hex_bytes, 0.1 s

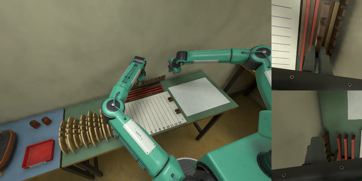R 237 675 774, -14 88 45, 27 47 -84, 0. L -11 696 671, -3 99 10, -30 -10 95, 8. Base. Camera 1646, -4 76 65, 100 5 0

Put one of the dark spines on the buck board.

800800800800800800FEC7FF6E47F581B805801EF7800800800
